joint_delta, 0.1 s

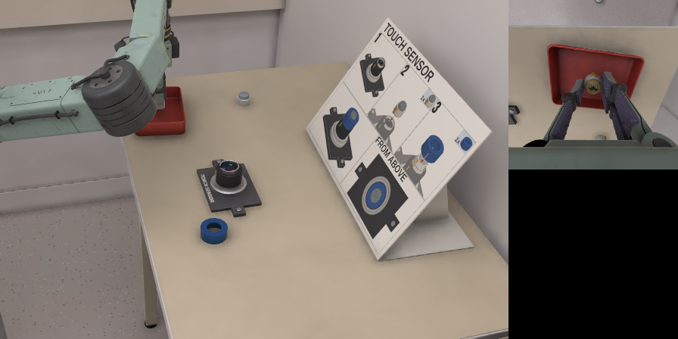R joints 24 110 -76 117 -66 93 -104, 540 253 54, 0 0 -100, -34 94 0, 30. Torso joints 572. Base. Camera 784 -1052 874, -1 79 -61, 100 6 6

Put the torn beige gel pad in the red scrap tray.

R500487479515478483506491
